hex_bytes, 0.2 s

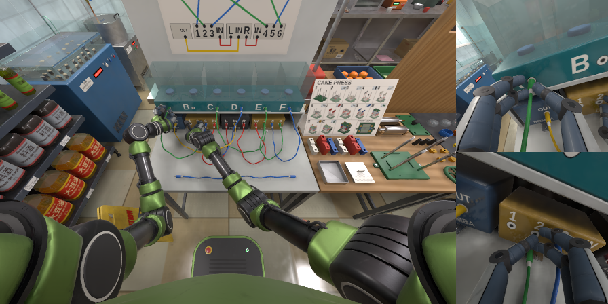R -177 627 618, -4 36 93, 90 -39 19, 0, tips 0 1 144, 12 19 147, -12 6 143. L -303 512 610, -5 17 98, 91 41 -3, 6, tips 0 9 146, 12 -19 147, -12 -10 144. Base. Head 0 55. Camera 1503, 0 82 57, 100 0 0

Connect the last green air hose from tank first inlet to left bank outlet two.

7FF8047FB800800800FFF8008008008008008008008008008087FC7F3800800800FFF800800800800800800800800800800800800800800
